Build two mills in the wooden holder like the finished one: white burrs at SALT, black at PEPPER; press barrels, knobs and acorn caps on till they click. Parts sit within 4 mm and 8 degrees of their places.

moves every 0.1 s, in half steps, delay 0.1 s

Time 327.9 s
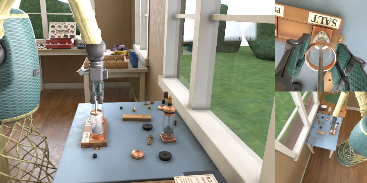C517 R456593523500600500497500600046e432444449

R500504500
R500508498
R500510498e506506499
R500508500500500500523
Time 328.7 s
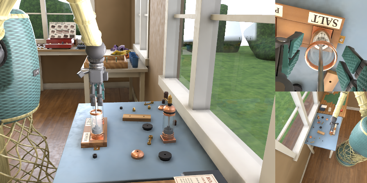C517 R456595523500600501497499600070e434445449

R498484500
R500464500
R500440500e466484462
R500426500e457484452
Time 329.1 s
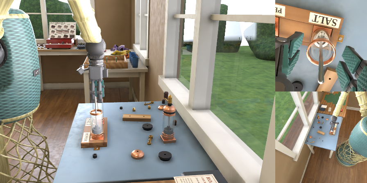C517 R456588523501600500497500600070e429443445

R502432502e462488459
R506448501
R516472501
R531492497
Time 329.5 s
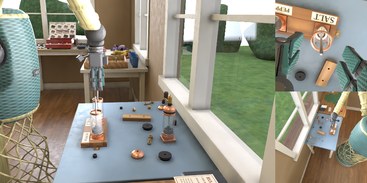C517 R457576523501600501497499600070e423441438

R552516494e529522499
R568532493e544532503
R579548491e553540511
R584554492e555546513
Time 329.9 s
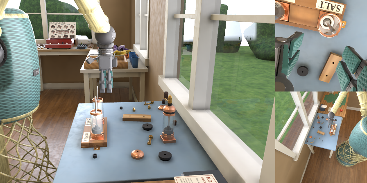C517 R471582521500600500497499600070e431447439

R586556492e557550513
R587558490e557550513
R587558490e554552515
R586558492e552554515
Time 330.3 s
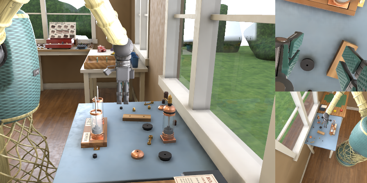C517 R490595519499600501497499600070e443459441

R586558492498500498500e550556514
R585558490e548558514
R575558490e542556513
R562556494
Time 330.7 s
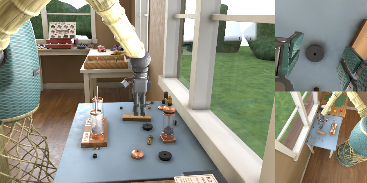C517 R507607517499600500497500600070e454472444

R541546497
R522534500
R508516501
hold
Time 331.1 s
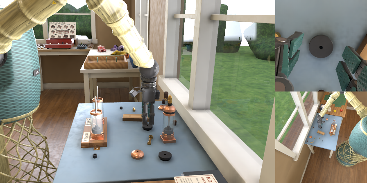C517 R513615517500600500497500600070e458478446

hold
R498500500
hold
hold
R500516500
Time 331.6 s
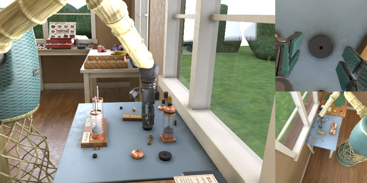C517 R513615517500600500497500600070e458477446

R500530500e512520502
R500532500
R500524500
hold
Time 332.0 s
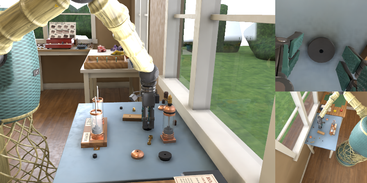C517 R514620517500600500497500600070e460481447

R498504502
hold
R500500500500498500460
R500498500500498500460
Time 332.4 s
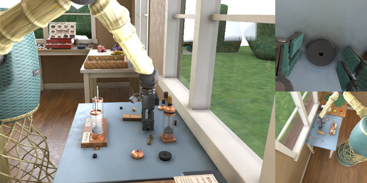C517 R513621517500600500497500600070e461481447

R500498500500500500460
R500500500500500500460
R500500500500500500490
R500500502500500500490
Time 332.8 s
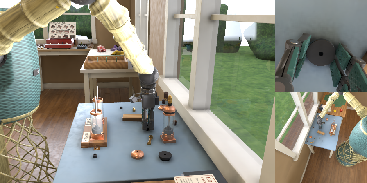C517 R513621517500600500496500600046e461481447

R500500502500500500490
hold
hold
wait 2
R498482500
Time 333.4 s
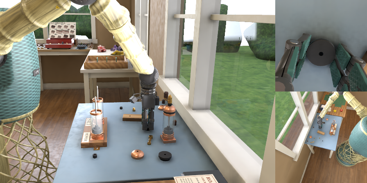C517 R513621517500600500496500600046e461481447

R494460501
R481438503e472460483
R465424504e461450477
R448418506e455440478
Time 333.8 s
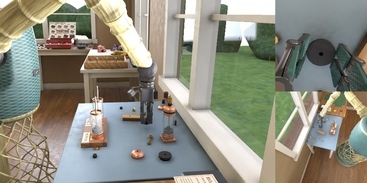C517 R509610517501600500496500600046e455473444

R436420508e451436480
R427424510e448438483
R423428510e446442483
R421428509e444444481
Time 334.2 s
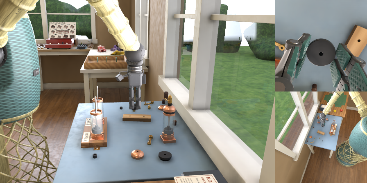C517 R494593519501600500496500600046e444459441

R421428509e442446480
R421430511e440450482
R421430511e438452480
R419430511e438454480
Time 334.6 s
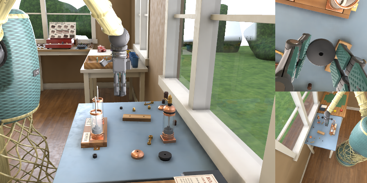C517 R477578521501600500496500600046e430448437

R421432509e438458480
R428442508e444466481
R434456509e454474484
R448480508e473482493
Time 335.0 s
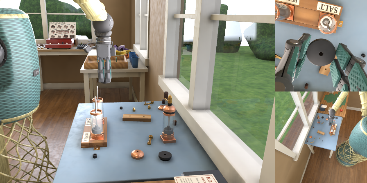C517 R461566522501600500496500600046e418440434

R465500506e488490500
R479516505e503498507
R489524502e509502508
R496518501
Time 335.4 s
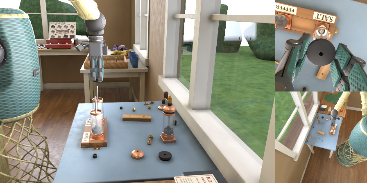C517 R456568523501600500496500600046e417439435

hold
hold
hold
R500510500
R500524500
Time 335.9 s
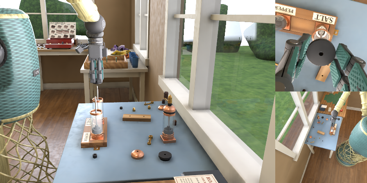C517 R456569523500600500496500600046e418439436

R500532502
R500534502
R498546500e527510519
R498560500e536516526
